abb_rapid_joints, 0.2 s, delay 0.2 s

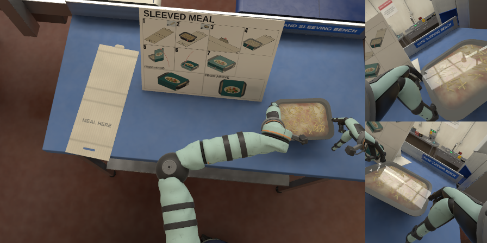R joints 101 41 -71 69 -112 66 -156, 672 -22 969, -13 28 -95, 96 28 -5, 60, tips 13 -11 103, 12 87 104, 5 36 63. L joints 87 57 -57 97 84 -98 118, 643 162 961, 11 -24 -97, -91 -42 0, 38, tips 10 -5 97, 11 -75 97, 5 -37 61. Torso joints 169. Base. Camera 246 331 1963, 27 10 -96, 37 -93 1
T_ROB_R: MoveAbsJ [100.8,41.4,-71.0,69.4,-112.3,66.4,-156.3], vmax, fine, tool0;
T_ROB_R: g_MoveTo 59.7;
T_ROB_R: Set_thumb [12.7,-10.6,103.2];
T_ROB_R: Set_index [11.9,87.1,104.3];
T_ROB_R: Set_middle [5.0,36.3,62.9];
T_ROB_L: MoveAbsJ [86.6,56.7,-57.2,97.2,83.8,-97.7,117.7], vmax, fine, tool0;
T_ROB_L: g_MoveTo 38.4;
T_ROB_L: Set_thumb [9.8,-4.8,96.6];
T_ROB_L: Set_index [11.4,-74.9,97.0];
T_ROB_L: Set_middle [5.3,-36.7,61.5];
Set_torso [169.3];
Set_base [0.0,0.0,0.0];

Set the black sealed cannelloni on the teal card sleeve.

T_ROB_R: MoveAbsJ [102.7,41.5,-70.6,68.5,-110.9,68.0,-158.2], vmax, fine, tool0;
T_ROB_R: g_MoveTo 60.5;
T_ROB_R: Set_thumb [12.6,-10.3,103.3];
T_ROB_R: Set_index [18.0,91.1,103.3];
T_ROB_R: Set_middle [4.9,36.3,62.8];
T_ROB_L: MoveAbsJ [88.8,57.0,-56.6,96.6,86.5,-99.6,117.5], vmax, fine, tool0;
T_ROB_L: g_MoveTo 37.2;
T_ROB_L: Set_thumb [12.9,-5.3,96.6];
T_ROB_L: Set_index [12.9,-73.2,96.9];
T_ROB_L: Set_middle [5.3,-36.7,61.3];
Set_base [0.0,-0.1,0.0];
